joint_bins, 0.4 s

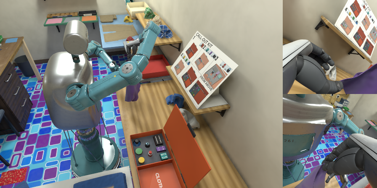R joints 120 7 -76 59 145 -111 -50, 386 -20 460, -20 -17 -96, -64 77 0, 0, tips 16 47 124, 22 54 127, 4 45 123. L joints 48 70 -75 134 126 21 18, 416 96 226, 12 -99 -9, -99 -12 0, 40, tips 15 -19 124, 21 -74 126, 4 -74 126. Torso joints 297. Base. Camera 234 -949 1012, 17 73 -66, 97 -23 0

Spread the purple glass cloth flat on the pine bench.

127 129 128 129 128 129 127 0 128 128 128 128 128 128 128 128 128 143 103 108 130 158 153 91 105 128 128 128 128 128 128 128 128 128 129 128 128 128
